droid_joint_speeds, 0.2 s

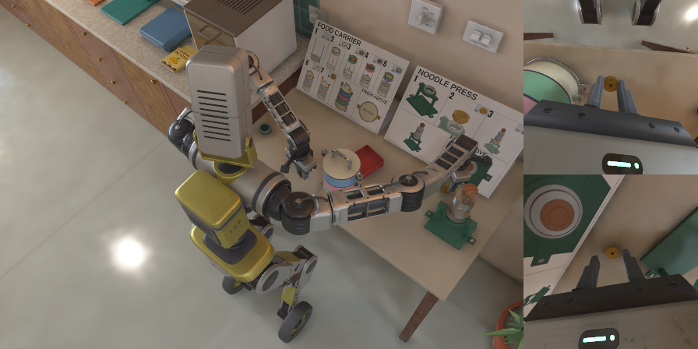R joints 84 41 -104 38 -79 74 -142, 565 -446 48, 1 -1 -100, -67 -75 0, 42. L joints 102 4 -117 113 91 -61 95, 293 -24 64, 0 -1 -100, 20 98 -1, 24. Torso joints 384. Base. Camera -308 -586 1341, 33 44 -83, 65 -75 -14

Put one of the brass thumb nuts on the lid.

[0.00, -0.01, 0.00, -0.01, 0.00, 0.00, -0.01, 0.62, 0.50, 0.22, 0.52, 0.15, 0.66, -0.38, -0.13, 1.00, 0.001, 0.000, 0.000, 0.00]
